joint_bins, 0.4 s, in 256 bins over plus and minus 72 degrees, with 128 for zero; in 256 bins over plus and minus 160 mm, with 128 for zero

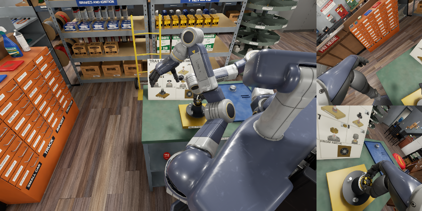R joints 35 106 -101 100 81 -106 142, 464 -232 145, 1 1 -100, 17 -99 -1, 23, tips 17 26 124, 24 63 125, 6 64 125, -10 43 56, -22 42 51. L joints -63 97 39 65 -99 -114 43, 485 6 375, 2 -10 -99, -56 -82 7, 96, tips 15 12 123, 21 -106 124, 4 -106 125, -13 -107 122, -28 -104 102. Torso joints 579. Base. Camera -30 371 813, 61 -39 -69, -55 -84 -2

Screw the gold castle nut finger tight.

119 131 120 110 150 123 154 70 128 112 132 129 138 130 129 138 132 128 128 128 128 128 128 128 128 128 128 128 128 128 255 128 128 128 128 128 128 128 128 128 128 128 128 128 128 128 128 128 128 128
